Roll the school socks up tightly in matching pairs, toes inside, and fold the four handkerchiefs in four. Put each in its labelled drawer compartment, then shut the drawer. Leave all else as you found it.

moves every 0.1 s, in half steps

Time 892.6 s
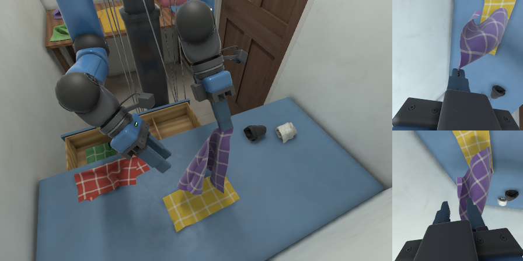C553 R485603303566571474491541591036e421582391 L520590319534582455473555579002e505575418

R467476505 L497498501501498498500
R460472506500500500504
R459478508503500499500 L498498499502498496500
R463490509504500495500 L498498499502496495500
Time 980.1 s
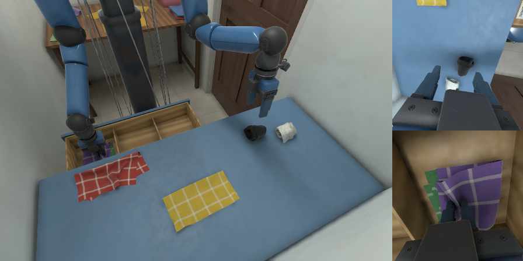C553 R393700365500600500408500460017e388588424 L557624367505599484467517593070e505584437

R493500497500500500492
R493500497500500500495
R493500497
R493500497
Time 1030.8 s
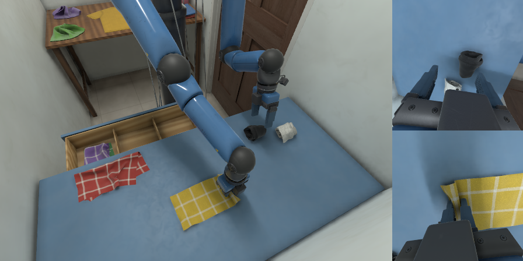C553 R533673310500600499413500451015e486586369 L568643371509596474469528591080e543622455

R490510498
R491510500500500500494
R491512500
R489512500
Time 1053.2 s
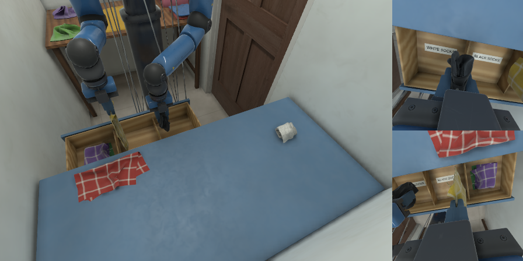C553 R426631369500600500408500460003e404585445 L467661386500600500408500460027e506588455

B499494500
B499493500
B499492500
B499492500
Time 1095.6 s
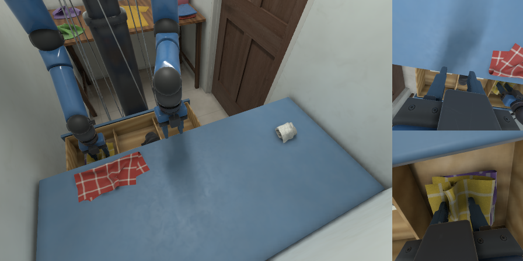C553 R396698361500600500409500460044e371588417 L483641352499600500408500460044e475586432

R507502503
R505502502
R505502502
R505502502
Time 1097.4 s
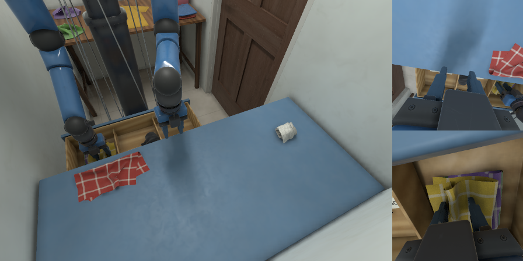C553 R397700362507600502409508460044e372588417 L483641353499600500408500460044e475586432

R500504500
R502504501
R502506501
R500504500500500500505
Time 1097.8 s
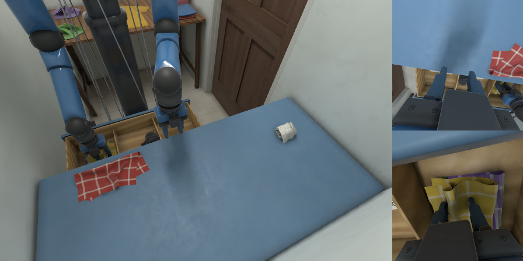C553 R398701362507600502409508460044e372588416 L483641352499600500408500460044e475586432

R500504500
hold
hold
hold
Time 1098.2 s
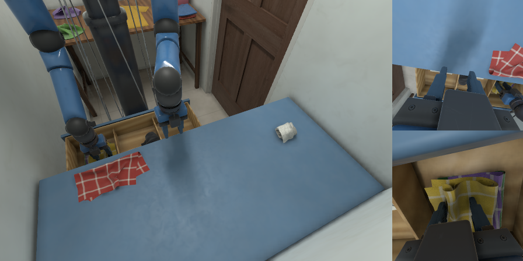C553 R398701362507600502409507460048e372588416 L483641353499600500408499460044e475586432

hold
R499504502503500499506
hold
R497504501500500500500
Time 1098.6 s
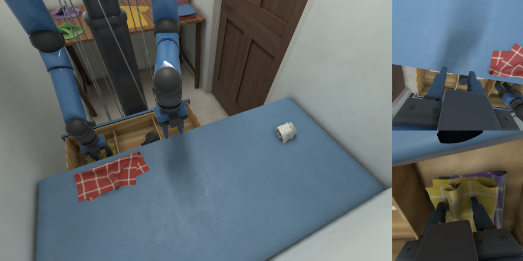C553 R398701362507600503409508460054e372588415 L483641353499600500408499460044e475586432

hold
R500504500500502500505
hold
hold
hold
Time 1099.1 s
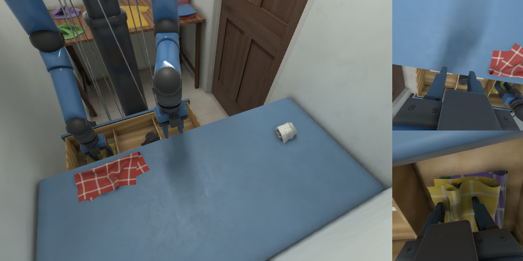C553 R398701362507600502408507460059e372588415 L483641353499600500408499460044e475586432

R497502501503498499505
hold
R499504502501500498500
hold
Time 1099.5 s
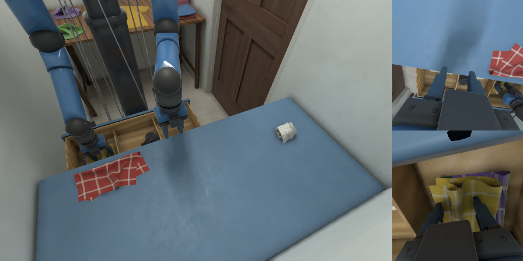C553 R398701362507600503409508460063e372589416 L483641353499600500408499460044e475586432

hold
hold
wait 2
R500498500500500500500
R500496500
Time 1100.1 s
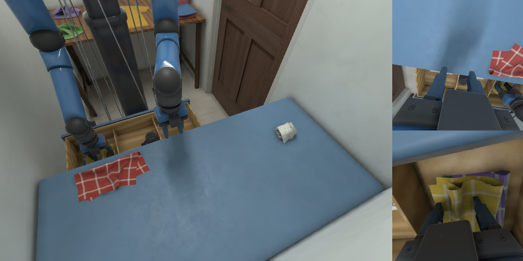C553 R398701362507600502409507460064e372588416 L483641353499600500408499460044e475586432

R499492502501500503500
R499488502
R500486500499500502500
R501486498498500504495
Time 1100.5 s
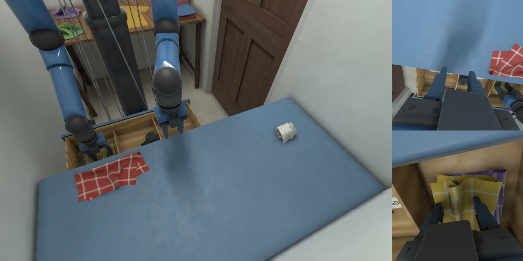C553 R397698362505600502409505460064e371588418 L483640352499600500408500460044e475586432

R500488500
R496492498499500502481
R491496496
R487498494500500500483
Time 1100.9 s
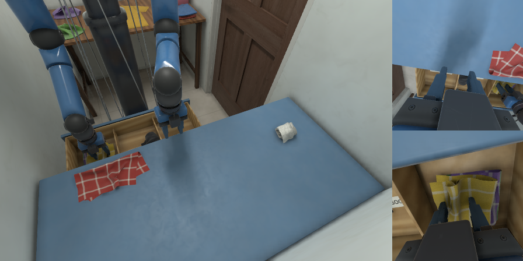C553 R396697361504600502408504460042e371588419 L483640352499600500408500460044e475586432

R488504497
R495508498
R496510498
R498512499
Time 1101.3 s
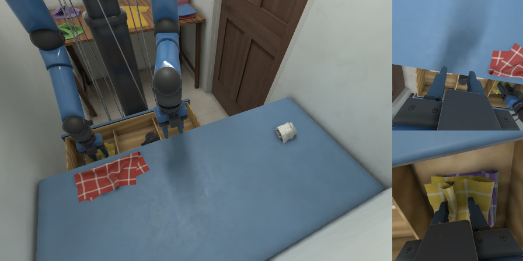C553 R395699361504600502408504460042e371588418 L483640352499600500408500460044e475586432

R500512500
R500508500
R500504500
hold
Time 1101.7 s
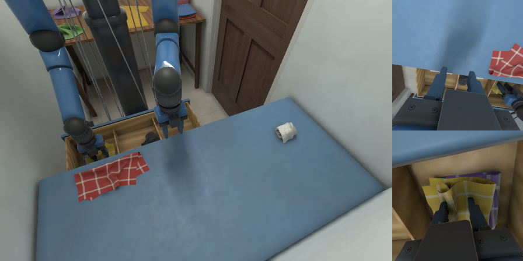C553 R395700361504600502409504460042e372588416 L483641352499600500408500460044e475586432

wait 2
R500502500
R500506500
hold
R500504500
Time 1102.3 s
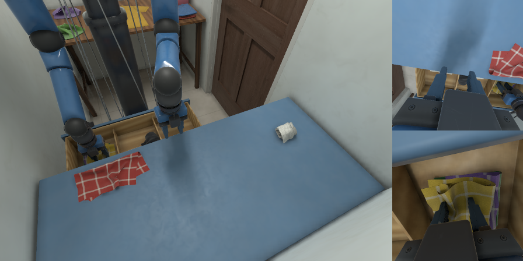C553 R395701361504600502409504460043e372588416 L483641352499600500408500460044e475586432

hold
hold
hold
R500504500
hold
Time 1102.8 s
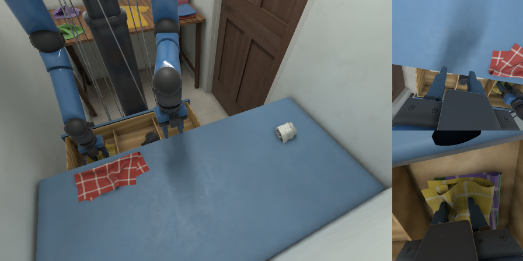C553 R395701361504600502409504460043e372589415 L483641353499600500408499460044e475586432

hold
hold
hold
R500504500
R500504500500500500505
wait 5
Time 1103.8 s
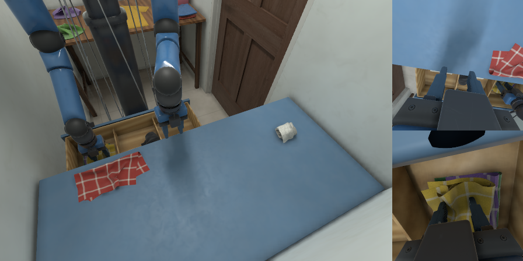C553 R395701361504600501409504460047e372589415 L483641353499600500408499460044e475586432

R501504503502500501505
R503504503
R504504502500500500505
R505504502
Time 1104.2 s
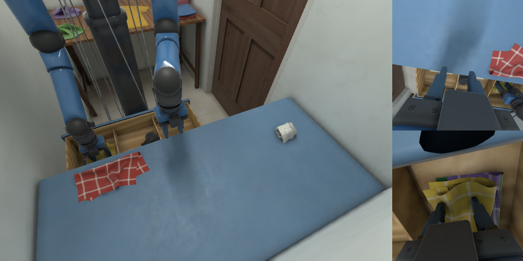C553 R396701361503600502409503460057e372589415 L483640353499600500408499460044e475586432

R505504504500500500506
R505504504
R505504502501500498504
R505504502
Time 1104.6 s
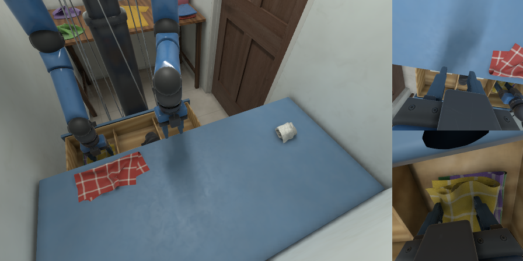C553 R397701362503600501409503460066e372589415 L483640353499600500408499460044e475586432

R505504504
R505504504
hold
hold
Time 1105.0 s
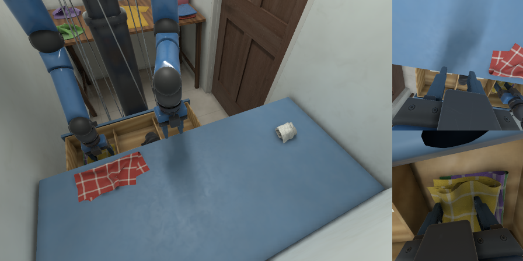C553 R397701362503600501409503460067e372589415 L482640353499600500408500460044e475586432

R502502501503500499497
R502504501503500499496
R502504501501500498490
R501502503501500498503
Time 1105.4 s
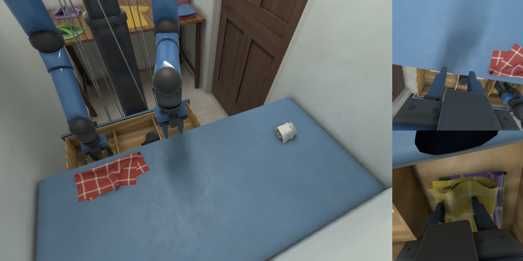C553 R397701362502600501409503460057e372589415 L483640353499600500408499460044e475586432

hold
hold
hold
hold
hold
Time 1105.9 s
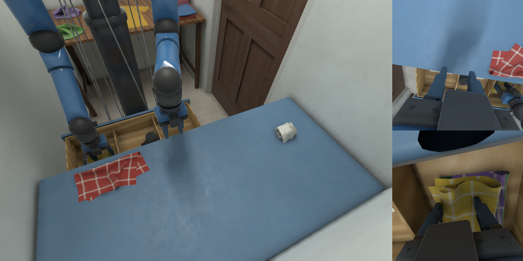C553 R398701362503600501409503459066e372589415 L483640353499600500408499460044e475586432

hold
R500498500500500500500
R500492500
R500486500
